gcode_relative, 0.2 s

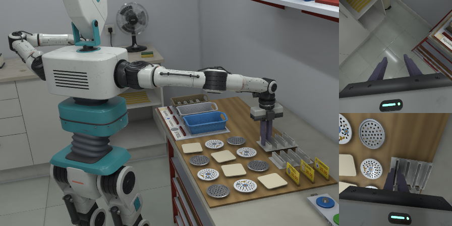R 327 -686 867, 0 0 -100, 62 -78 0, 11. L 489 290 1040, 42 0 -91, 0 -100 0, 60. Base. Camera -1221 -1027 1665, 82 43 -38, 44 -90 -7

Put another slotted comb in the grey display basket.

T1 G91 G1 X8.4 Y18.0 Z32.9 A0.0 B0.0 C0.0 S0.0
